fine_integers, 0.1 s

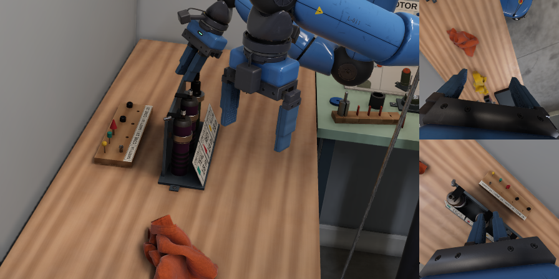R 273 -582 222, 33 -24 -91, -12 -97 22, 19. L 626 -121 394, 0 0 -100, 0 100 0, 94. Base. Camera 1371 385 881, -68 -54 -50, -66 75 8
27260,-58207,22199,28568,-1123,5095,1938,62626,-12118,39417,4,-31410,-11,9400,0,0,0

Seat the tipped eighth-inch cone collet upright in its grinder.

30881,-56317,22308,27801,-2674,6558,1489,62597,-12122,39431,3,-31414,-1,9400,-7,-2,-2
